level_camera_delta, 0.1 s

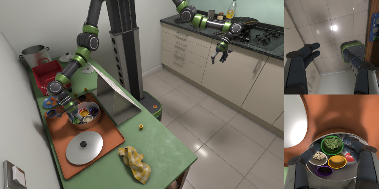R -445 716 580, 0 100 0, -83 0 56, 58, tips 0 -38 145, 12 38 147, -12 38 147. L 540 621 1020, 0 100 0, -95 0 -32, 60, tips 0 39 145, 12 -38 147, -12 -38 147. Base. Camera 1627, -4 67 74, 100 6 0

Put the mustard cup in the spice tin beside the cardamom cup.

R500496500500500500501t500499500i500501500m500501500 L500500500500500500501t500500500i500500500m500500500 B500500500
